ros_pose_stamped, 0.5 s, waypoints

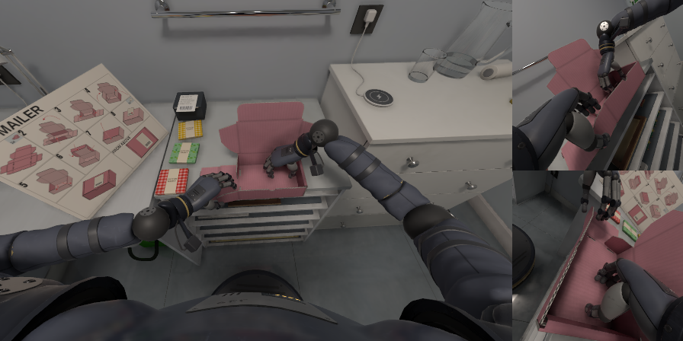R 495 -61 799, 4 -8 -100, 5 100 -7, 49, tips 15 14 124, 20 78 125, 4 80 125, -13 79 122, -28 82 109. L 389 111 832, 37 -35 -86, -71 48 -51, 50, tips 15 -14 124, 21 -80 126, 4 -79 125, -12 -80 122, -28 -82 109. Base. Camera 120 5 1355, 57 3 -82, 6 -100 0
right_pose: {position: {x: 0.4951, y: -0.0610, z: 0.7995}, orientation: {x: 0.026, y: 0.999, z: -0.037, w: 0.019}}
right_gripper: {position: 0.0494}
right_thumb: {thumb_x: 0.0151, thumb_y: 0.0142, thumb_z: 0.1243}
right_index: {index_x: 0.0204, index_y: 0.0777, index_z: 0.1247}
right_middle: {middle_x: 0.0041, middle_y: 0.0796, middle_z: 0.1251}
right_ring: {ring_x: -0.0129, ring_y: 0.0794, ring_z: 0.1215}
right_little: {little_x: -0.0276, little_y: 0.0816, little_z: 0.1094}
left_pose: {position: {x: 0.3886, y: 0.1115, z: 0.8322}, orientation: {x: -0.442, y: 0.857, z: -0.249, w: 0.089}}
left_gripper: {position: 0.0501}
left_thumb: {thumb_x: 0.0149, thumb_y: -0.0145, thumb_z: 0.1243}
left_index: {index_x: 0.0206, index_y: -0.0797, index_z: 0.1258}
left_middle: {middle_x: 0.0038, middle_y: -0.0794, middle_z: 0.1252}
left_ring: {ring_x: -0.0123, ring_y: -0.0800, ring_z: 0.1216}
left_little: {little_x: -0.0275, little_y: -0.0818, little_z: 0.1093}
base: {forward: 0.0000, left: 0.0000, turn_left: 0.000}

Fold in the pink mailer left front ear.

right_pose: {position: {x: 0.4946, y: -0.0632, z: 0.7923}, orientation: {x: 0.024, y: 0.999, z: -0.045, w: 0.015}}
right_gripper: {position: 0.0505}
right_thumb: {thumb_x: 0.0159, thumb_y: 0.0142, thumb_z: 0.1244}
right_index: {index_x: 0.0211, index_y: 0.0804, index_z: 0.1252}
right_middle: {middle_x: 0.0041, middle_y: 0.0799, middle_z: 0.1252}
right_ring: {ring_x: -0.0129, ring_y: 0.0795, ring_z: 0.1215}
right_little: {little_x: -0.0274, little_y: 0.0820, little_z: 0.1091}
left_pose: {position: {x: 0.4606, y: 0.0809, z: 0.8321}, orientation: {x: -0.330, y: 0.893, z: -0.300, w: 0.062}}
left_gripper: {position: 0.0497}
left_thumb: {thumb_x: 0.0149, thumb_y: -0.0143, thumb_z: 0.1243}
left_index: {index_x: 0.0211, index_y: -0.0793, index_z: 0.1253}
left_middle: {middle_x: 0.0038, middle_y: -0.0787, middle_z: 0.1252}
left_ring: {ring_x: -0.0123, ring_y: -0.0798, ring_z: 0.1215}
left_little: {little_x: -0.0274, little_y: -0.0823, little_z: 0.1094}
